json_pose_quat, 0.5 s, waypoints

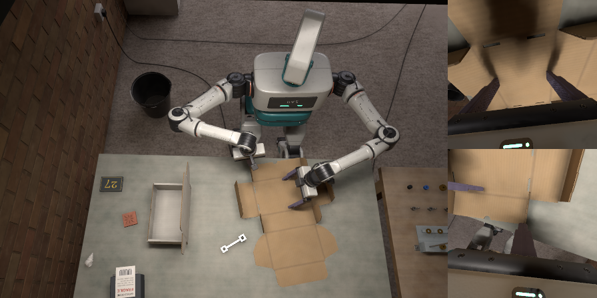R 362 -177 75, -3 14 -99, 11 -98 -14, 0. L 485 -9 19, 5 -38 -92, 99 12 0, 120. Base. Camera 895 -317 1518, -39 1 -92, 2 100 1
{"right": {"position": [0.362, -0.177, 0.075], "rotation": [0.070, -0.996, -0.055, 0.012], "gripper": 0.000}, "left": {"position": [0.485, -0.009, 0.019], "rotation": [0.146, 0.651, 0.734, -0.128], "gripper": 0.120}, "base": [0.000, 0.000, 0.000]}

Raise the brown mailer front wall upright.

{"right": {"position": [0.418, -0.171, 0.090], "rotation": [0.071, -0.996, -0.054, 0.005]}, "left": {"position": [0.483, -0.009, 0.004], "rotation": [0.140, 0.656, 0.730, -0.128]}}
